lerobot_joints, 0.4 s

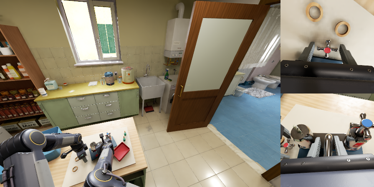R joints -70 96 -51 77 -32 -20 77, 560 245 77, 66 45 -61, 56 -83 0, 34. L joints 23 52 0 86 -30 38 -56, 498 370 26, 0 0 -100, 83 56 0, 63. Torso joints 522. Base. Camera 59 -11 823, 86 -12 -50, -13 -99 0
{"right_j1.pos": -69.9, "right_j2.pos": 95.9, "right_j3.pos": -50.8, "right_j4.pos": 76.8, "right_j5.pos": -32.4, "right_j6.pos": -19.9, "right_j7.pos": 77.2, "right_grip.pos": 31, "left_j1.pos": 23.0, "left_j2.pos": 51.9, "left_j3.pos": -0.4, "left_j4.pos": 85.9, "left_j5.pos": -30.2, "left_j6.pos": 38.0, "left_j7.pos": -55.9, "left_grip.pos": 57, "t1.pos": 521.8, "forward.pos": 0.0, "left.pos": 0.0, "turn_left.pos": 0.0}

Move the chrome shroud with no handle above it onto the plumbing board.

{"right_j1.pos": -68.1, "right_j2.pos": 96.1, "right_j3.pos": -48.6, "right_j4.pos": 75.7, "right_j5.pos": -34.9, "right_j6.pos": -18.4, "right_j7.pos": 77.7, "right_grip.pos": 31, "left_j1.pos": 21.0, "left_j2.pos": 47.6, "left_j3.pos": 0.5, "left_j4.pos": 86.6, "left_j5.pos": -28.9, "left_j6.pos": 42.3, "left_j7.pos": -55.1, "left_grip.pos": 54, "t1.pos": 520.7, "forward.pos": 0.0, "left.pos": 0.0, "turn_left.pos": 0.0}
